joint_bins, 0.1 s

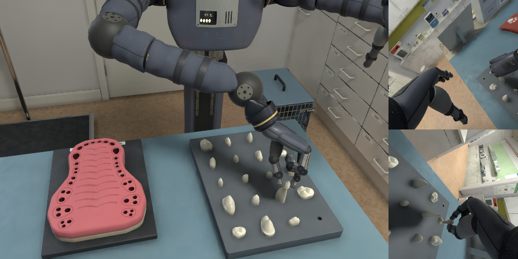R joints 90 11 -102 80 68 -36 -11, 623 98 114, 50 -6 -86, 12 99 0, 2, tips 15 35 124, 16 59 126, 6 44 68, -9 41 61, -21 40 55. L joints 83 55 -51 108 68 -98 43, 546 273 325, 0 0 -100, -100 0 0, 96, tips 15 12 123, 21 -106 124, 4 -106 125, -13 -107 122, -28 -104 102. Torso joints 738. Base. Camera 1133 -159 682, -77 8 -63, 8 100 2

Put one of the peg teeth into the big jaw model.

127 141 129 150 104 112 159 0 128 128 128 128 128 128 128 128 128 127 128 127 128 128 127 128 128 128 128 128 128 128 255 128 128 128 128 128 128 128 128 128 128 128 128 128 128 128 128 128 128 128
